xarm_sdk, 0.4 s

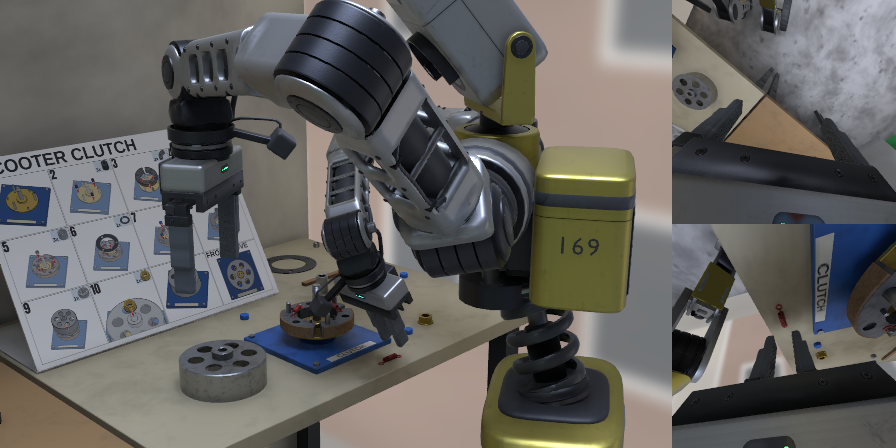R 209 -194 44, -24 -40 -88, 85 -52 0, 23. L 319 248 297, 0 0 -100, 0 100 0, 110. Base. Camera -76 1138 618, 26 -92 -28, -96 -27 -1
right.set_servo_cartesian([208.7, -193.7, 44.0, 179.9, 28.0, 58.4])
right.set_gripper_position(177)
left.set_servo_cartesian([318.7, 247.8, 296.5, -180.0, 0.0, 180.0])
left.set_gripper_position(850)
base.move(0.0, 0.0, 0.0)

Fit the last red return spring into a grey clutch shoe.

right.set_servo_cartesian([211.0, -194.2, 19.9, 179.9, 28.0, 58.4])
base.move(-0.2, 0.0, 0.0)
